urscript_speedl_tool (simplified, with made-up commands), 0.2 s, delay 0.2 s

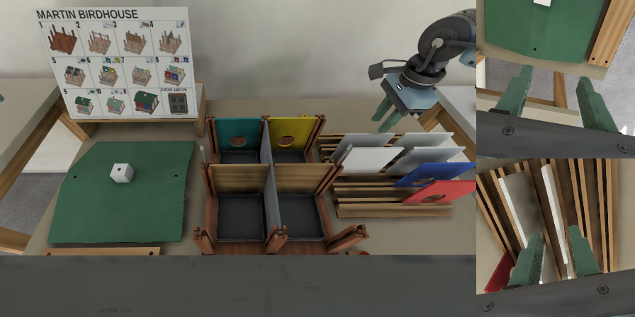R 369 374 370, 0 100 0, -2 0 100, 30. L -410 215 245, -1 100 -1, 2 -1 -100, 50. Base. Head 0 56. Camera 1318, 0 82 57, 100 0 0

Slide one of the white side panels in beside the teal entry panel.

right: speedl(in_tool([-0.003, -0.002, 0.002, 0.00, 0.00, 0.00]), a=5)
right: rq_move(185)
left: speedl(in_tool([0.000, 0.000, 0.000, 0.00, 0.00, 0.00]), a=5)
left: rq_move(139)
set_base([0.000, 0.000, 0.00])
set_head([0.00, 0.00])
